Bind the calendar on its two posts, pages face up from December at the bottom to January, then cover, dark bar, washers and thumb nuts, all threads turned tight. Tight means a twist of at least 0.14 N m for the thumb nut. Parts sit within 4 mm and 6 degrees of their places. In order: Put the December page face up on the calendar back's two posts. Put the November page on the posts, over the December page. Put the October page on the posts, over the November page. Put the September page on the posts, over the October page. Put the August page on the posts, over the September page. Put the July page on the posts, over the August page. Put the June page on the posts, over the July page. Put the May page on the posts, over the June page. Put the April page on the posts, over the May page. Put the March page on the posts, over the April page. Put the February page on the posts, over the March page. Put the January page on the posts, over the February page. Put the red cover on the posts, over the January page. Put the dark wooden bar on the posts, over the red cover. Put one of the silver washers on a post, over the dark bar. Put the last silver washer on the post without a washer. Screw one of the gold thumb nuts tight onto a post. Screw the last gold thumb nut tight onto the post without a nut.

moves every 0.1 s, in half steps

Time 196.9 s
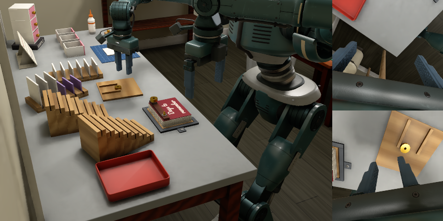C530 R462643561500600500419500558038e478587635 L524609463500600499567501574110e594555436

R465552539500460500500
R468554534500460500500
R477550528500462500500
R486534517500476500500
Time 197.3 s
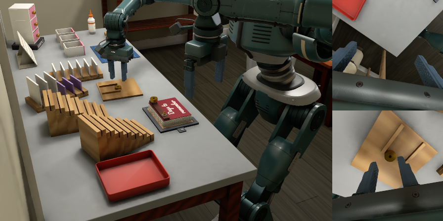C530 R456654568500600500406500533038e480590639 L524609463500600499567501574110e594555436

R496516507500490500500
hold
hold
R501498498500500500500
hold
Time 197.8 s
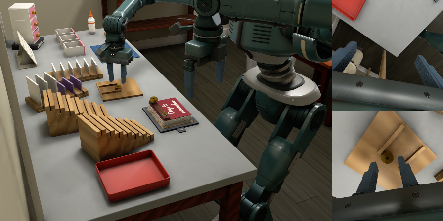C530 R455656569500600500404500529038e481590640 L524609463500600499567501574110e594555436

R500502500
R500518500
R499534497
R501538498
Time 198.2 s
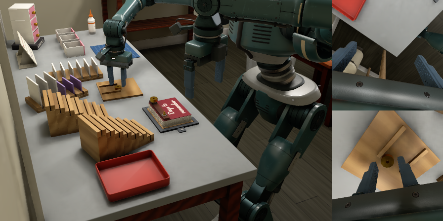C530 R455660569500600500404500529038e480591639 L524609463500600499567501574110e594555436

R501530498
R500516500
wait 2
R500498500500500500476
hold
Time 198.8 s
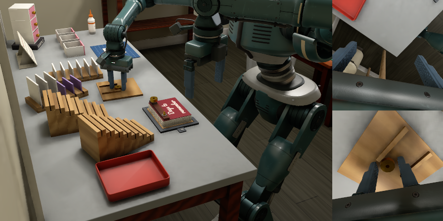C530 R455663569500600500404500529038e480592639 L524609463500600499567501574110e594555436

hold
hold
hold
hold
